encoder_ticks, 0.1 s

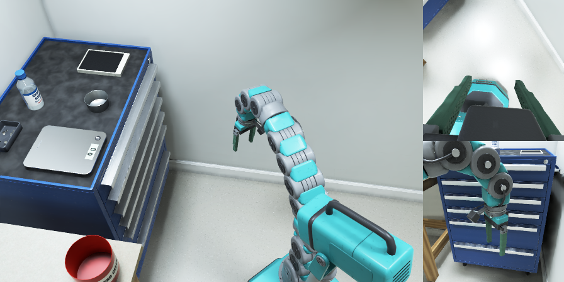R joints 17 6 -4 15 10 34 -12, 534 -75 721, 0 3 -100, -1 -100 -3, 70. Torso joints 174. Camera -169 590 1926, 51 -37 -78, -59 -81 0
2246,2117,1998,2221,2165,2431,1907,70,174

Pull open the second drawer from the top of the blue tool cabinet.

2235,2127,2024,2210,2189,2436,1922,50,174
